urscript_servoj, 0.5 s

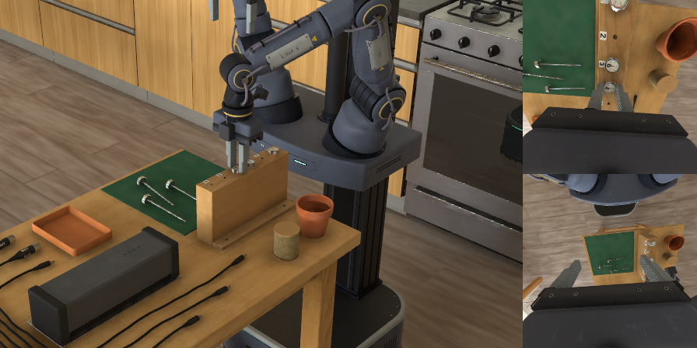R joints -58 7 -12 84 -13 103 44, 301 -68 1221, 0 0 -100, 0 100 0, 110. L joints -14 31 4 92 -23 66 30, 480 126 978, 0 0 -100, -2 100 0, 24. Torso joints 494. Camera 1717 1326 1928, -64 -59 -49, -68 73 2
servoj([-1.0156, 0.1298, -0.2136, 1.4625, -0.2196, 1.8030, 0.7765]) # right
rq_move(0) # right
servoj([-0.2432, 0.5422, 0.0649, 1.5976, -0.4057, 1.1448, 0.5172]) # left
rq_move(200) # left
set_torso([0.494])

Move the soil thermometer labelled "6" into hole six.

servoj([-1.0163, 0.1291, -0.2131, 1.4627, -0.2197, 1.8034, 0.7776]) # right
servoj([-0.2526, 0.5203, 0.0696, 1.5824, -0.3966, 1.1830, 0.5133]) # left
rq_move(168) # left
